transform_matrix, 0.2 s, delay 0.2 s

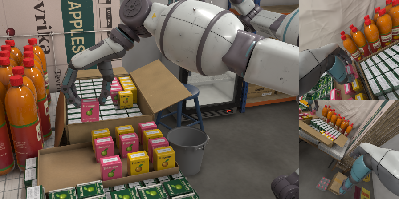R 451 -559 428, 0 0 -100, 100 0 0, 119, tips 21 -14 152, 30 130 154, 6 130 155. L 950 13 290, 11 0 -99, -99 -3 -11, 42, tips 21 -24 153, 34 -86 155, 9 -87 154. Base. Camera 992 775 622, -24 -88 -41, -96 26 0
right matrix: 0.000 1.000 0.000 0.451 1.000 0.000 0.001 -0.559 0.001 0.000 -1.000 0.428; gripper: 0.119; thumb: 0.021 -0.014 0.152; index: 0.030 0.130 0.154; middle: 0.006 0.130 0.155
left matrix: 0.027 -0.994 0.106 0.950 -1.000 -0.027 0.000 0.013 0.003 -0.106 -0.994 0.290; gripper: 0.042; thumb: 0.021 -0.024 0.153; index: 0.034 -0.086 0.155; middle: 0.009 -0.087 0.154
base: 0.000 0.000 0.000

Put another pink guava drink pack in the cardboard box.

right matrix: 0.000 1.000 0.000 0.451 1.000 0.000 0.000 -0.559 0.000 0.000 -1.000 0.427
left matrix: 0.012 -0.980 0.196 0.898 -1.000 -0.012 0.000 -0.072 0.002 -0.196 -0.981 0.289; gripper: 0.027; thumb: 0.021 -0.034 0.152; index: 0.033 -0.081 0.154; middle: 0.009 -0.082 0.153
